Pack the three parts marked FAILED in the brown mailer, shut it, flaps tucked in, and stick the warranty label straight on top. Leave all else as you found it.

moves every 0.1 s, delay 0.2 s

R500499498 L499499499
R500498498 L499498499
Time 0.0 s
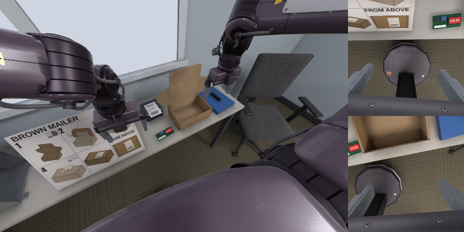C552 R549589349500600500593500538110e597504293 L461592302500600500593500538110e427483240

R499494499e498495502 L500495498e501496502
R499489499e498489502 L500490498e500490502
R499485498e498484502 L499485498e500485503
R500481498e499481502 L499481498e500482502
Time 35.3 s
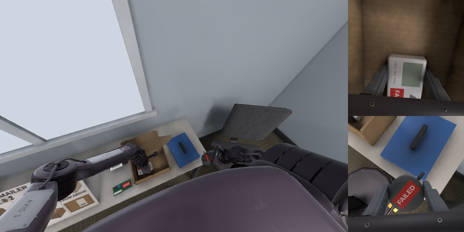C552 R548677309456587523547500588056e573612219 L455717306505600502539500408057e415596266

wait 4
L498500499
hold
hold
hold
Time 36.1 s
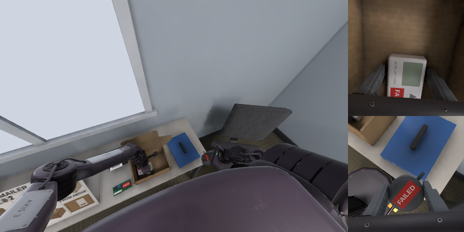C552 R548677309456586523547500588056e573612219 L455717306505600502539500408071e415596266

R479501501501495498500e509499504 L500480499
R457503502502490496500e507502508 L500460499501500500500
R449504502502488495500e496508511 L498449499506500502500
R448503502502488495500e489511513 L496448493509500504513
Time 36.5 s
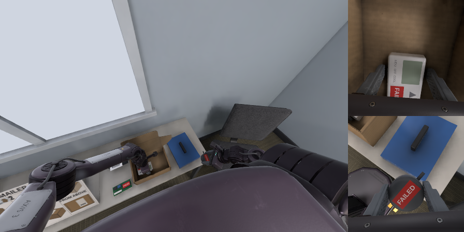C552 R544677309456587522544499590056e574612219 L455714306505600501539500408071e412594266

R449504501503487495500e488512515 L494452482509500505500
R450505502503487495500e489512517 L492460471508499504500
R450505502503487495500e490512520 L483477464504499502500
R450505501503487496500 L472494463499498501500
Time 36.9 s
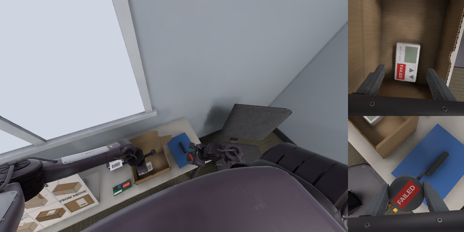C552 R522680311459590517526494596056e571616224 L454693303500599512538511408074e399583262

R450506498503488496500 L461508469495498500500e478491474
R451507496502488496500 L456517476494497499500e482492476
R451510494502488496500 L456523477493497499500e487497478
R454514494503488495500 L459527475493497499500e491500481
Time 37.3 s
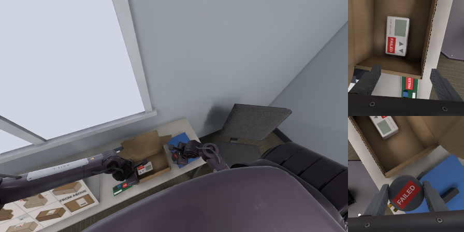C552 R500682312462592513506489599056e569621234 L442688289498599513540513409084e387578252

R461522499503487495500 L463526478494497499500
R471530506502485494500 L469523482495498499500
R484534511499485493500 L482514489497499499500
R495533512495487493500
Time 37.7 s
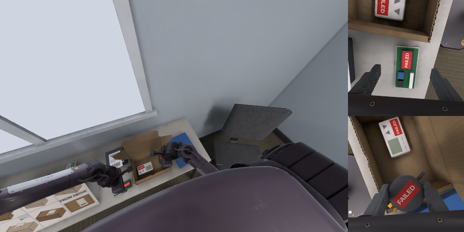C552 R480690310468594509486486598056e567624250 L424700279499600503545503411084e383578243

R501528507492490494500
R503524501492492495500
R502523498495495497500
R502522498
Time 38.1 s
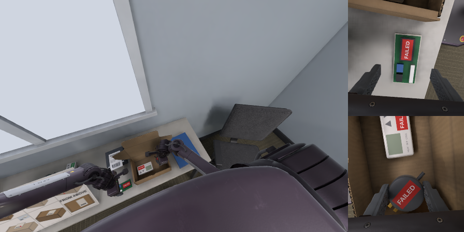C552 R476705315478597498466494594056e555626264 L420704276500600500546500411084e383578241

R502519499
R502515500500501500515
R501508500
R501502500
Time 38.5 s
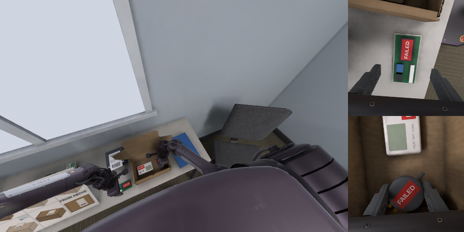C552 R476714314481598492461500592056e551625269 L420704276500600500546500411084e383578241

hold
hold
hold
hold
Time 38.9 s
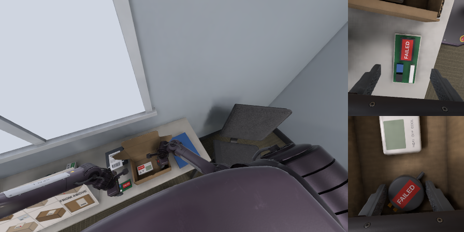C552 R477717314481598492462500592071e550625270 L420704276500600500546500411084e383578241

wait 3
L502499500
hold
L502500500
hold
hold
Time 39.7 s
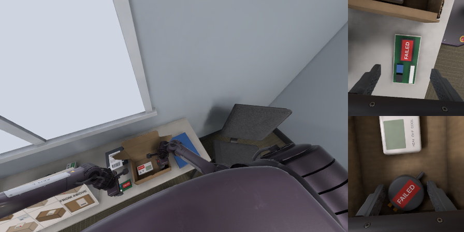C552 R477717314481598492462500593071e550625270 L420703277500600500546500411084e383578241

R500482499 L500513499
R501466499501500501500 L500527499
R502465501506500504500 L501526498
R503470503510500507500 L501519499
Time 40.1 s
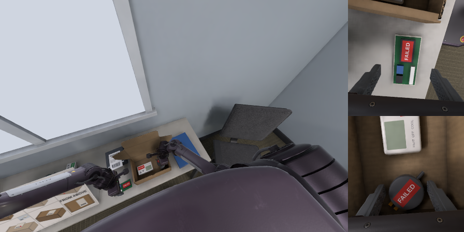C552 R476714314481598492462500593071e551625269 L420706277500600500546500411084e384580241

R506471502511499511500 L501515500
R511470502510499513461e535497482 L501514500500500500460
R518468503507498515500 L501508500500500500460
R525466506503498516500 L501502499500500500460
